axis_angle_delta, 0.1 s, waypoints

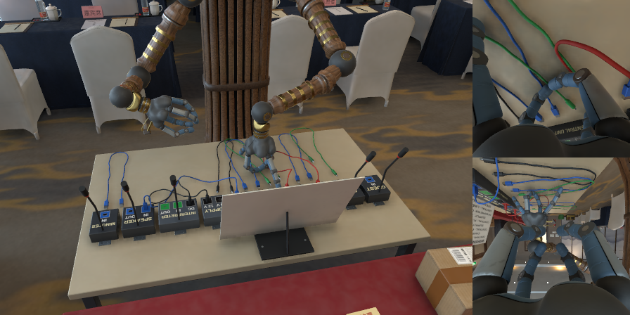R 530 -307 223, 0 88 -48, -70 34 62, 37, tips 0 -29 179, 29 0 178, 0 28 178, -29 0 179. L 618 -46 6, 0 0 -100, -36 93 0, 0, tips 0 6 163, 138 0 163, 0 -10 163, -137 0 165. Base. Camera 1771 -372 965, -79 16 -60, 19 98 0

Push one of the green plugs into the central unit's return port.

right position: -0.1 0.0 0.0; rotation: -0.53 0.78 0.33 0.2; gripper: 3.7; thumb: 0.0 0.0 0.0; index: 0.0 0.0 0.0; middle: 0.0 0.0 0.0; ring: 0.0 0.0 0.0
left position: 0.1 -0.1 4.5; rotation: 0.32 0.18 -0.93 0.9; thumb: 0.0 -1.2 -1.1; index: -1.0 0.0 0.7; middle: 0.0 1.9 -1.6; ring: 1.0 0.0 0.7
base: 0.0 0.0 0.0
